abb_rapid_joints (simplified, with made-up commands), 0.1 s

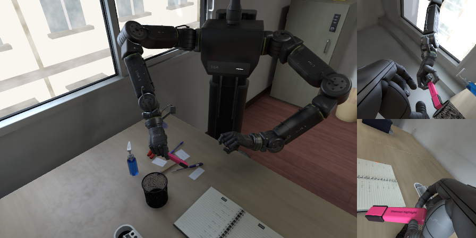R joints 113 35 -145 93 42 -4 92, 614 -153 174, 8 28 -96, 93 34 17, 10, tips 13 24 91, 15 54 92, 5 38 52, -9 36 47, -18 36 43. L joints 72 44 -114 96 62 41 2, 511 24 161, 40 -77 -50, -13 49 -86, 13, tips 14 -22 91, 14 -57 92, 5 -37 63, -9 -34 55, -18 -33 50. Torso joints 712. Camera 1175 63 774, -77 -23 -59, -26 96 -4
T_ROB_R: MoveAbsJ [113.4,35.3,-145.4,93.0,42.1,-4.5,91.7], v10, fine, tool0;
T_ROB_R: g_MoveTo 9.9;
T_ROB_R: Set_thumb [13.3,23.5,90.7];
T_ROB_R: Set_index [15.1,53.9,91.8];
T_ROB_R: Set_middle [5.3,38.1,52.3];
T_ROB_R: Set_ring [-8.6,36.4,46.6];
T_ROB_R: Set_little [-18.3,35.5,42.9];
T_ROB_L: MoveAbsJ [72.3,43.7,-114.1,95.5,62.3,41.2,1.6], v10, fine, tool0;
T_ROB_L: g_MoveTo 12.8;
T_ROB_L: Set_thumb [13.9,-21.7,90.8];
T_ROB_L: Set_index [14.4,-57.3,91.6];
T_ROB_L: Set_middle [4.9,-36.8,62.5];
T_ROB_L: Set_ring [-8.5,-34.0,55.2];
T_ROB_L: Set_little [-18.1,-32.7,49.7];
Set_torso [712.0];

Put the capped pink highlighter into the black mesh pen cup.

T_ROB_R: MoveAbsJ [116.2,29.2,-148.5,89.0,60.4,-8.5,64.7], v300, fine, tool0;
T_ROB_R: g_MoveTo 0.0;
T_ROB_R: Set_thumb [14.8,39.5,82.2];
T_ROB_R: Set_index [18.6,36.9,81.3];
T_ROB_R: Set_middle [5.3,38.0,52.3];
T_ROB_R: Set_ring [-8.9,35.8,46.9];
T_ROB_R: Set_little [-18.0,35.5,43.0];
T_ROB_L: MoveAbsJ [72.4,43.8,-114.0,95.6,62.3,41.1,1.6], v10, fine, tool0;
T_ROB_L: g_MoveTo 12.7;
T_ROB_L: Set_thumb [14.0,-21.6,90.9];
T_ROB_L: Set_index [14.8,-56.7,91.5];
T_ROB_L: Set_middle [4.8,-36.8,63.0];
T_ROB_L: Set_ring [-8.7,-34.0,54.5];
T_ROB_L: Set_little [-17.9,-32.8,49.7];
